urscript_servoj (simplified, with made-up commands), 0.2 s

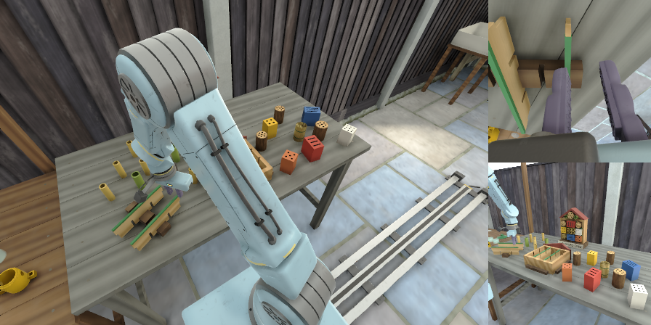R joints -20 32 -6 118 -3 36 49, 489 113 116, 0 0 -100, -76 -65 0, 24. Torso joints 529. Base. Camera 7 143 715, 57 -35 -74, -53 -85 0
servoj([-0.3411, 0.5510, -0.1067, 2.0543, -0.0606, 0.6307, 0.8588])
rq_move(170)
set_torso([0.529])
set_base([0.000, 0.000, 0.0000])

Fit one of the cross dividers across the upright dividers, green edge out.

servoj([-0.4947, 0.5673, -0.1606, 2.0204, -0.0143, 0.6601, 1.0721])
